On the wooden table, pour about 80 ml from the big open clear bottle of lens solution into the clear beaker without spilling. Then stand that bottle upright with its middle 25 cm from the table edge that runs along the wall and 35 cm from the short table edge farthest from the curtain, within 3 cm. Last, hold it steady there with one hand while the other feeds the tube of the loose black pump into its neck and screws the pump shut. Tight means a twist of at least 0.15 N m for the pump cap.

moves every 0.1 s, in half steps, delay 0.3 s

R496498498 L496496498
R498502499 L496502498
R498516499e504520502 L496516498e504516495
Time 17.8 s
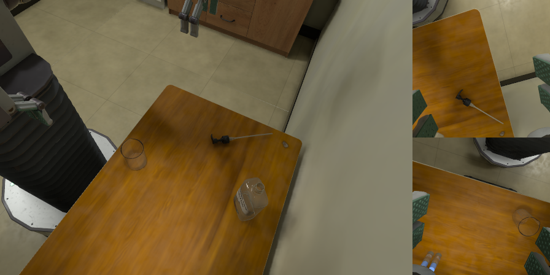C558 R422606307499600499543501591112e352565236 L505609414499600500542500591112e436566486

R498534499e502538501 L498534499e504534495
R496548498e503550499 L497546501e504548495
R496548498e503550499 L498546499e503546497
R496546498e503546499 L496542498e503542497
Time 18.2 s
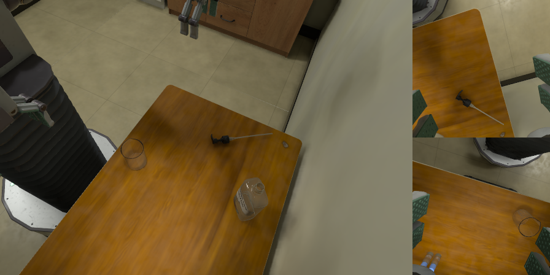C558 R422609307499600499543501590112e352566236 L505612414499600500542500591112e436567486

R496536500e502540501 L496534498e502538494
R496520500e503532503 L496518498e503528493
hold
R498496499
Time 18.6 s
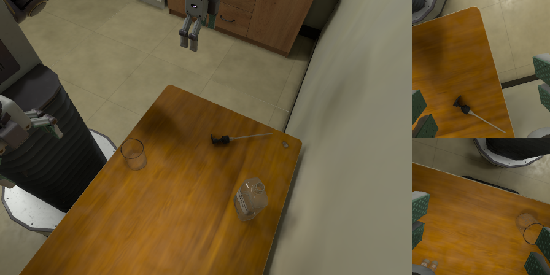C558 R422619307499600499543501590112e352576236 L505622414499600500542500591112e437577486

hold
hold
hold
R503500499503502499500
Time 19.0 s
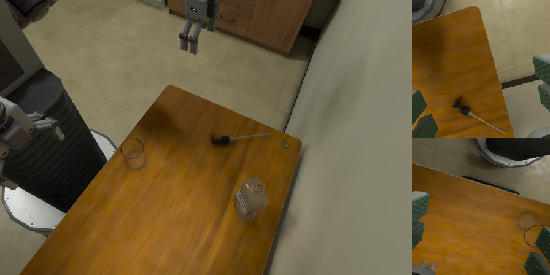C558 R422621307499600499543501590112e352579236 L505623414499600500542500591112e436581486

R507502499505506498500
R517506496510512498500
R526510496513518499500
R535514495520524500500
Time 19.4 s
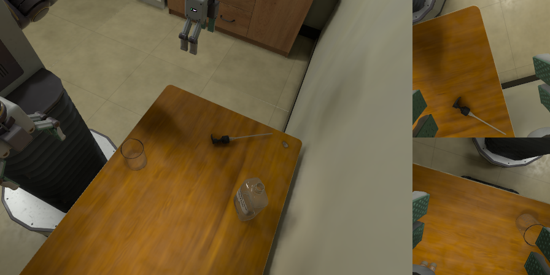C558 R423621307500600501543500590112e352580236 L505624414499600500542500591112e436581486

R541518496523528497500
R543518496524530495500
R545518495524530495500
R545518495526530496500
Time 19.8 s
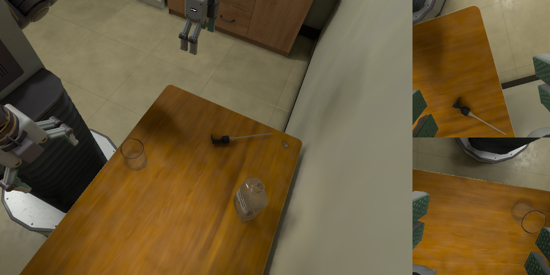C558 R429624306501599511556490582112e353583235 L505624414499600500542500591112e436581486

R545518495525530498500e499524493
R545518495523530497500e500518496
R545518495524530495500
R545518495526530496500 L497496501
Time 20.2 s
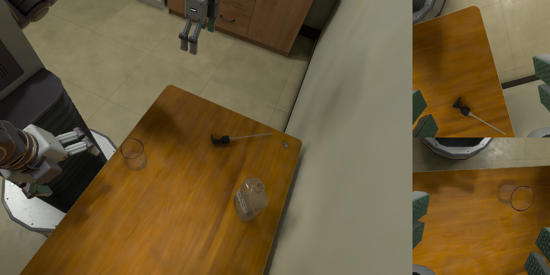C558 R439628306508596528572475565112e352588233 L505624414499600500542500591112e436581486

R545516495526530496500
R547516496526530496500
R545516495524530495500
R545518495524532495500
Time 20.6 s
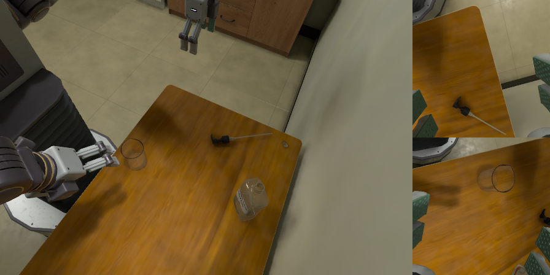C558 R449633305517590541583464543112e352593232 L505624414499600500542500591112e436581486

R546518494523532497500
R546516494525530498500
R545516495526530496500e504518500
R547516496524530495500
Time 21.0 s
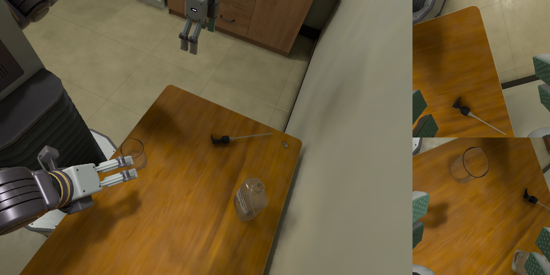C558 R459637304529581551589457517112e352598231 L505624414499600500542500591112e436581486

R546516494524530495500
R545518495524530495500
R546518494526532496500
R545516495526532496500
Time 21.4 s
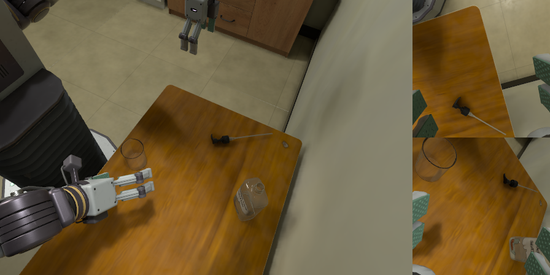C558 R468640303541572556589455493112e352602231 L505624414499600500542500591112e436581486

R546516494523530497500
R545516495523530497500
R545518495524530495500
R545518495526530496500
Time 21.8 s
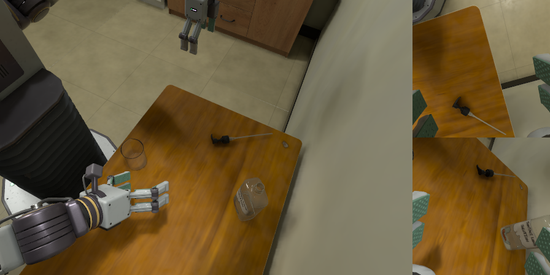C558 R480645302557559557582457463112e353607231 L505624414499600500542500591112e436581486

R546516494525530498500
R545516495523530497500
R544514495521530496500e532474516
R532512496517524496500e532462518
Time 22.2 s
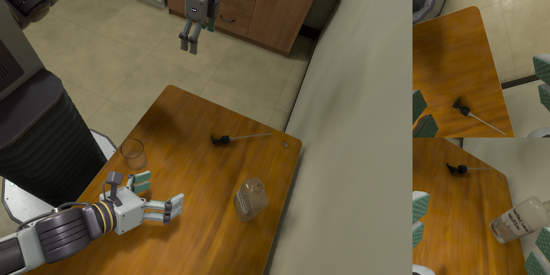C558 R490649301569549553571464440112e356610232 L505624414499600500542500591112e436581486

R520504500512516497500e529458519
R514508504509510499500e533448525
R514498502507510499500e535426530
R513498501507510499500e539420541
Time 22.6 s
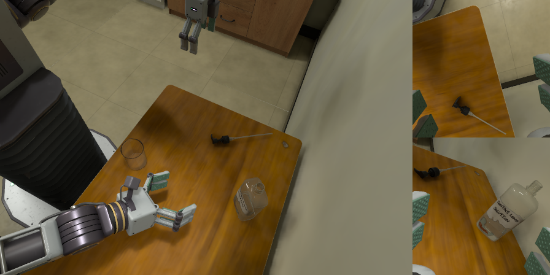C558 R498653300580540545558473423112e362605235 L505624414499600500542500591112e436580486

R510506496507510499500e538432544
R519506497512514498500
R528508495514520497500
R535514493518524499500
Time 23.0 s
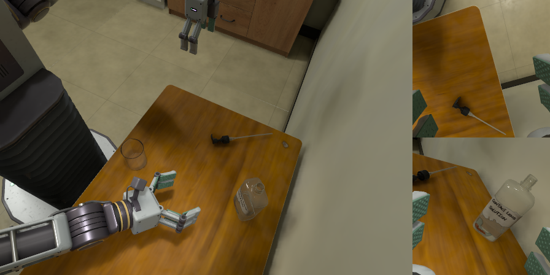C558 R502654300583537542552477418112e368591241 L505624414499600500542500591112e436581486

R540514493520528498500e548506540
R540516493520528498500e545522532
R535514493519526497500e536532522
R528512495516520498500e529536514
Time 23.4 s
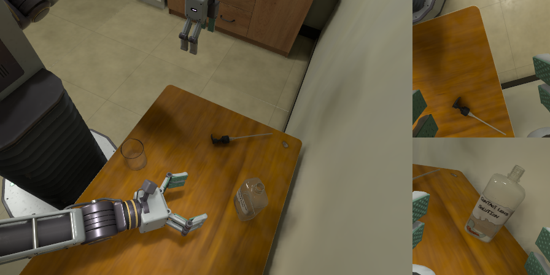C558 R508657299589532534540487409112e377582251 L505624414499600500542500591112e436581486

R517506496512514498500e518528508 L496496498
R510502498507508499500e511520505
Re507514503
hold
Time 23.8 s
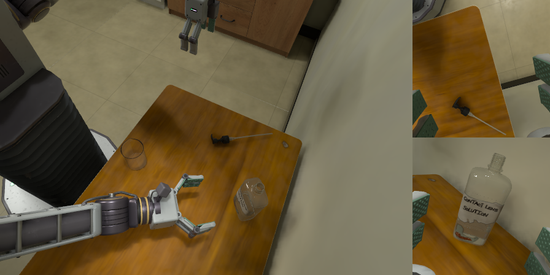C558 R515660298593527523525497403112e383586255 L505624414499600500542500591112e436581486

hold
hold
hold
hold
R496494500
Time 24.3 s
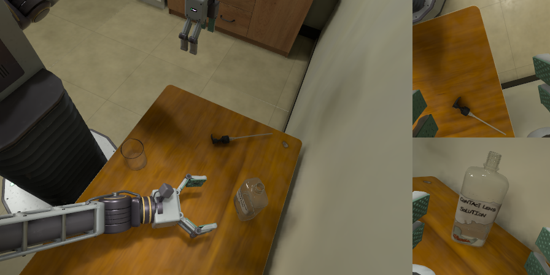C558 R517660298594526521522500402112e384588256 L505624414499600500542500591112e436581486

R494494499
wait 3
R504500502e506516501
R514504504e511530500
R528510505e521544507
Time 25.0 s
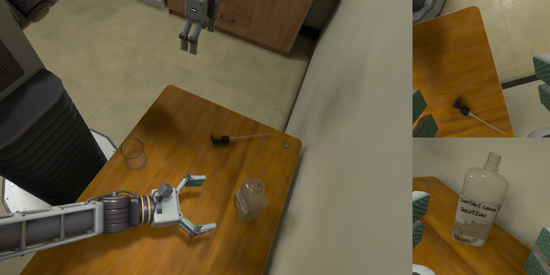C558 R517660298594526521522500402112e384587255 L505624414499600500542500591112e436581486

R542516509e526560511
R559524514e536576524
R567528516e543580538
R565522515
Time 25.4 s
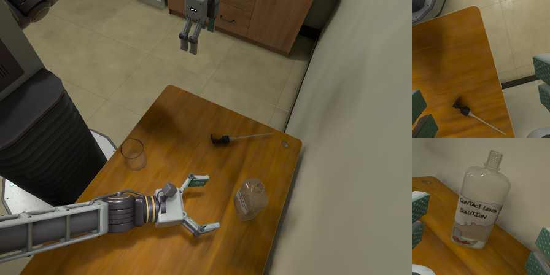C558 R520661298594526521522500402112e386592256 L505624414499600500542500591112e436581486

R557514513
R552510511
R547508511
R547504511
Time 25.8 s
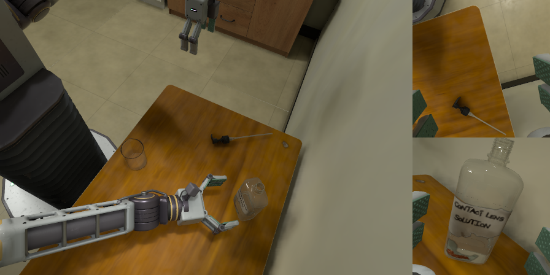C558 R534667302594526521522500402112e393605262 L505624414499600500542500591112e436581486

R543502512
R532502507
R518500503
R506498501
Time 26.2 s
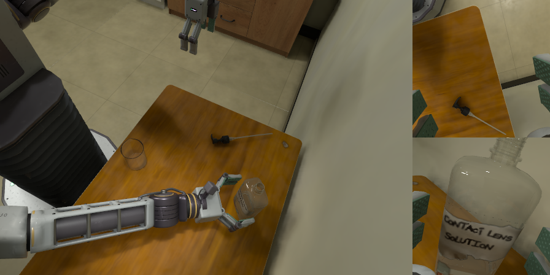C558 R545670304594526521522500402112e399617271 L505624414499600500542500591112e436581486

hold
hold
R493492501500500500462
hold
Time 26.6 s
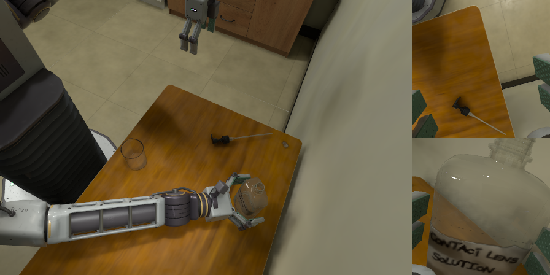C558 R551671305594526521522500402112e401625277 L505624414499600500542500591112e436581486

hold
hold
hold
hold
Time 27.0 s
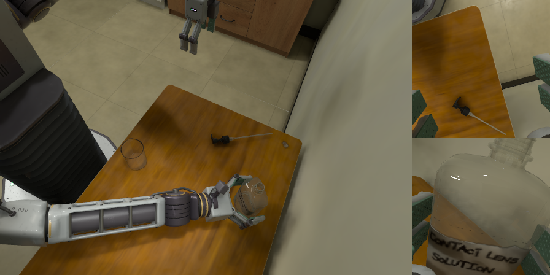C558 R551671305594526521522500402096e401625277 L505624414499600500542500591112e436581486

hold
R493494501500500500493
R493494501500500500504
hold
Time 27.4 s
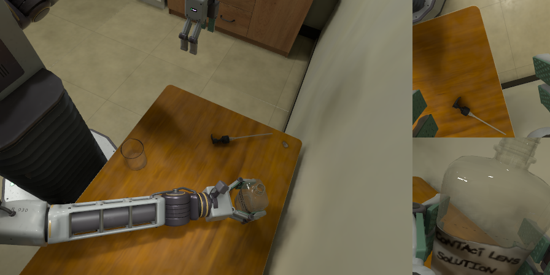C558 R551671305594526521522500402080e401625277 L505624414499600500542500591112e436581486

hold
hold
hold
hold
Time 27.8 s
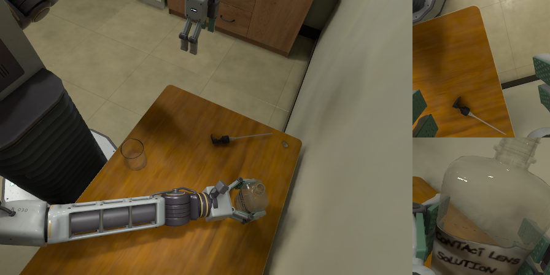C558 R550671305594526521522500402080e401625277 L505624414499600500542500591112e436581486

hold
R492492503
hold
hold
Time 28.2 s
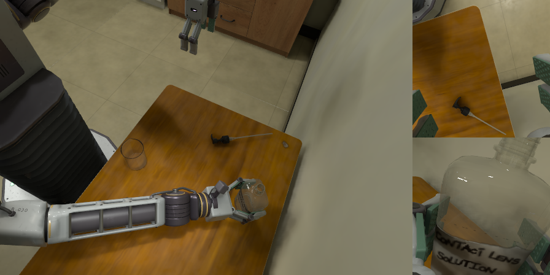C558 R550671305594526521522500402080e401625277 L505624414499600500542500591112e436581486

hold
R493482501
R493468501
R488446503499500497500
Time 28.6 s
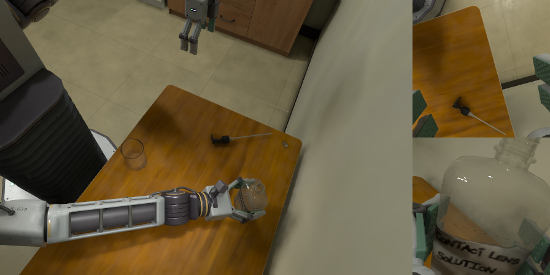C558 R550671305594526521522500402080e401624277 L505624414499600500542500591112e436581486

R475434507495496496500 L496496500
R454446511487490495500 L494498499500502500500
R434470518479486493500 L493502497498506499500
R419486522476482490500 L488508493497510497500
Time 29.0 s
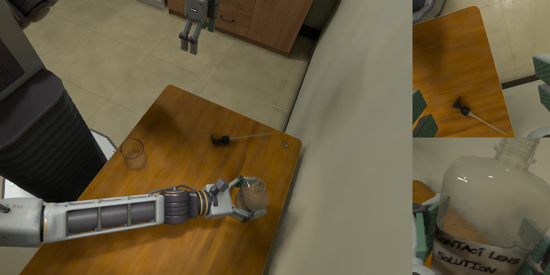C558 R550666305594526521522500402080e401618275 L505624414499600500542500591112e436581486

R409490524472480488500 L483516488495516496500
R402494526471478487500 L478524484493524495500
R401496529469476487500 L473532482491532496500
R403498528469476487500e457492449 L469538480489536495500
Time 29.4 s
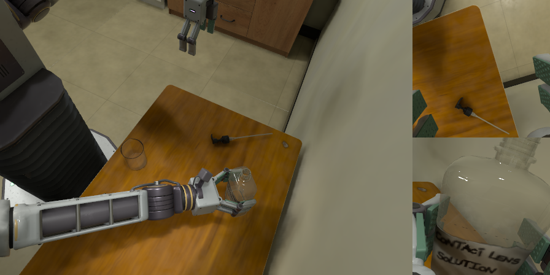C558 R538659308594524526529486405080e396602266 L504625414500600499545501589112e436582487

R411498525469478485500e457506449 L468540478490536493500
R416500523470480483500e460510455 L469540476490536493500e496534516
R426498521469482480500e464516461 L469538476490536493500
R433502519467484480500e464528461 L468540478489538495500
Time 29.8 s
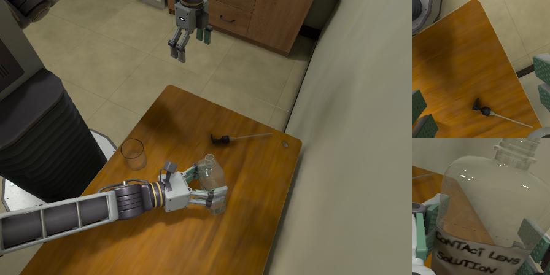C558 R521659312591523533540467414080e387594256 L500631411502600494560504580112e434588491

R440502518468486478500e470528468 L468538478489538495500
R444502515469488476500e471530470 L468538478489536495500
R446504514471488477500e477526477 L468540478490536493500
R449504513471488477500e475534476 L466540477490538493500
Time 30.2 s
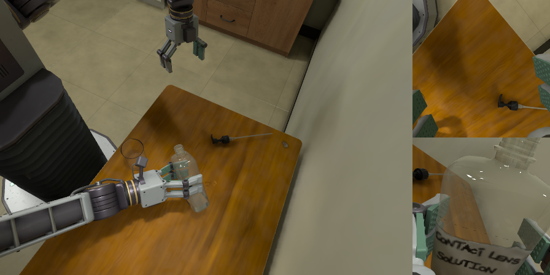C558 R503660317589520541544441432080e378596247 L493641405503599485581506558112e432594495

R449502513471488477500e476528479 L466538477490538493500
R447504512470488474500e477524482 L468540478489536495500
R449504513470488474500e476526481 L468538478489536495500
R457506510471490477500e480522485 L466540479489538495500
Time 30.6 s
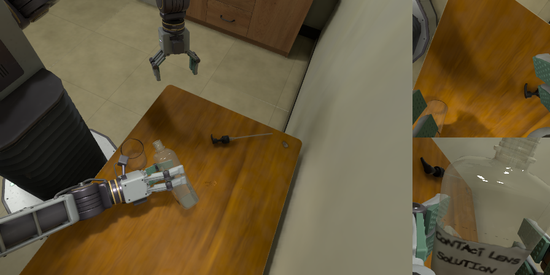C558 R492662320588514545538422450080e373600242 L487650401502597477594506533112e430599498

R466502507476492479500e487514490 L468538478490538493500
R478500506478496480500e493520495 L470538479490534493500
R490500502480498481500e495524496 L475530483491528496500
R496502498480500481500e502524501 L478524486493522497500
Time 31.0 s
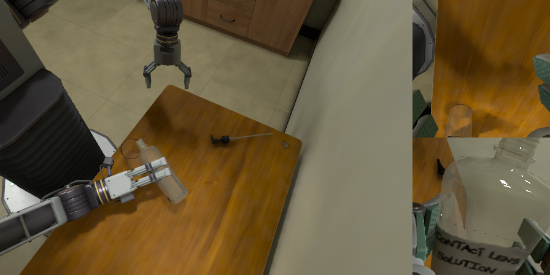C558 R482663322587509549526408471080e367604238 L481658396498595469600504507112e428602499

R499498497482500481500 L484512491494516498500
R498498499485500485500 L490506493
R497496501489500489500 L494500498500502500500
R498496499494500493500
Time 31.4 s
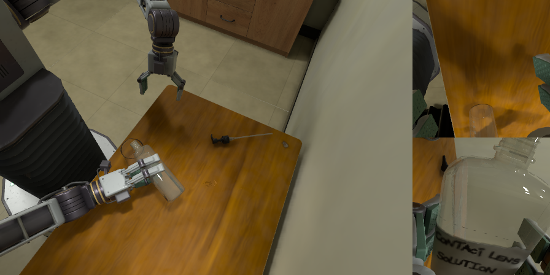C558 R480664323587504550513402486080e366608237 L476666392494593464599501485112e428604500

hold
hold
R496496500
hold
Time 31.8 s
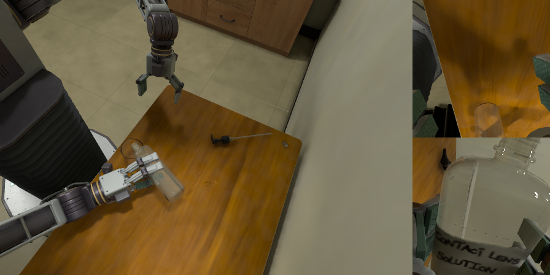C558 R480664323587501549505400494080e367609237 L474667392493593463598500481112e428605500

hold
R498496499
R501498498 L496494498
R501498498
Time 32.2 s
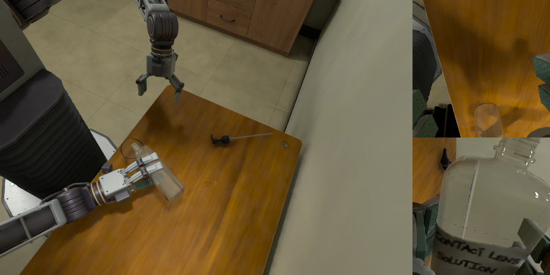C558 R480664323587501550505400495080e367609237 L475667392493593463598500481112e428605500

R499498497
hold
L497496501
hold
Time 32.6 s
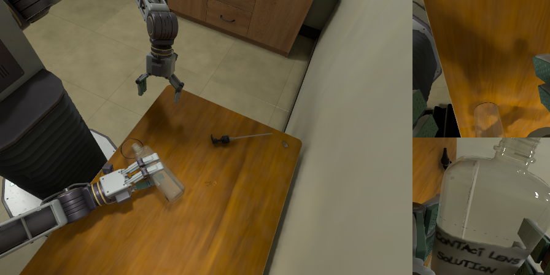C558 R480665323587501550505400494080e367609237 L474667392493593463598500482112e428605500

R498494499496500498500
R498494499495500496500
R497492501492500492500
R496492500489500489500e502508501
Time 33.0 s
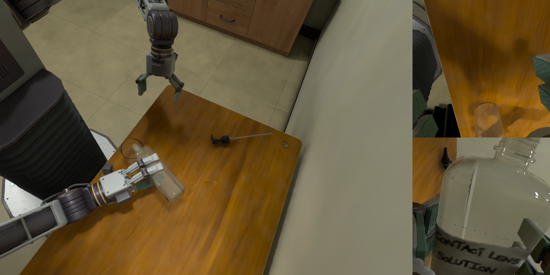C558 R480665323587501550505400494080e367609237 L474667392493593463598500482112e428605500

R496488500489500489500e497512497
R496488498489500489500e493516497
R496488498489500491500e498510499
R496488500491500492500e498504499
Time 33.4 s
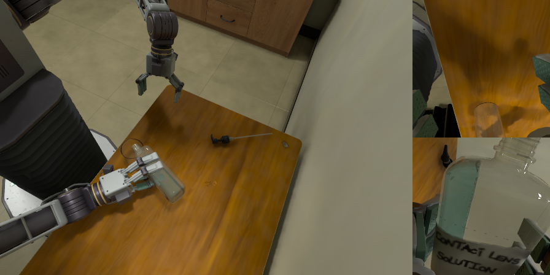C558 R480664323587500550500400500080e367609237 L474667392493593463598500482112e428605500

R497484503492500492500e502498501
R497484503493500491500
R496486500493500491500
R496486500492500492500
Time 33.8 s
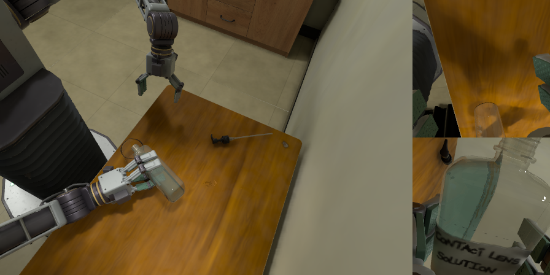C558 R480662323587498550493400507080e366611237 L474667392493593463598500481112e428604500

R496486500492500492500
R497488501494500493500 L496496498
R497492501
hold
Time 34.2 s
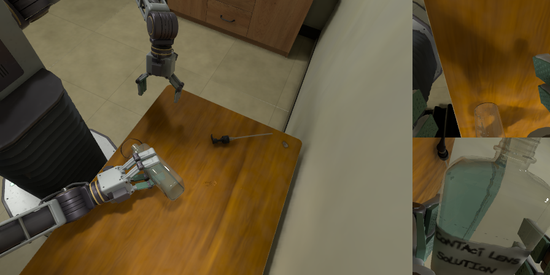C558 R480660323587496550488402513080e365610236 L474667392493593463598500482112e428604500

hold
hold
hold
hold
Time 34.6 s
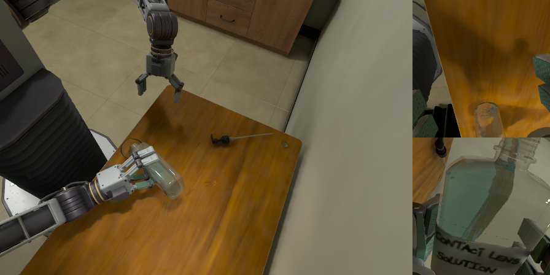C558 R480659323586494550485402515080e366610237 L474666392493593463598500482112e428604500

hold
hold
hold
R496496498498500499500
